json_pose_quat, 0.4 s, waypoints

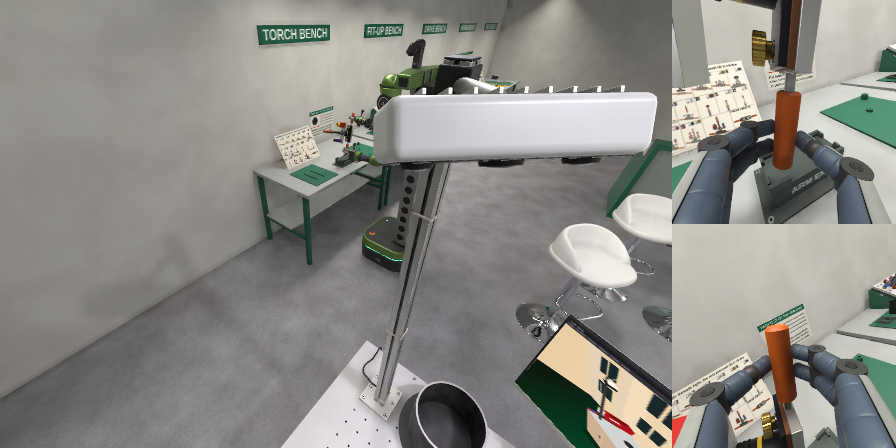R 544 -22 1193, 90 -43 -9, -44 -85 -28, 17, tips 0 -20 144, 12 14 145, -12 15 145. L 540 53 938, 91 -39 -12, -41 -88 -25, 17, tips 0 18 145, 12 -16 146, -12 -16 146. Base. Camera -886 1934 1866, 51 -62 -59, -77 -64 1
{"right": {"position": [0.544, -0.022, 1.193], "rotation": [0.056, 0.689, -0.264, 0.672], "gripper": 0.017, "thumb": [0.000, -0.020, 0.144], "index": [0.012, 0.014, 0.145], "middle": [-0.012, 0.015, 0.145]}, "left": {"position": [0.540, 0.053, 0.938], "rotation": [0.050, 0.707, -0.243, 0.663], "gripper": 0.017, "thumb": [0.000, 0.018, 0.145], "index": [0.012, -0.016, 0.146], "middle": [-0.012, -0.016, 0.146]}, "base": [0.000, 0.000, 0.000]}

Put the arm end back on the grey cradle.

{"right": {"position": [0.550, -0.082, 1.119], "rotation": [-0.152, 0.662, -0.414, 0.606], "gripper": 0.002, "thumb": [0.000, 0.010, 0.129], "index": [0.012, -0.008, 0.134], "middle": [-0.012, -0.008, 0.134]}, "left": {"position": [0.557, 0.111, 0.936], "rotation": [-0.165, 0.675, -0.387, 0.606], "gripper": 0.002, "thumb": [0.000, -0.012, 0.129], "index": [0.012, 0.009, 0.134], "middle": [-0.012, 0.010, 0.133]}}
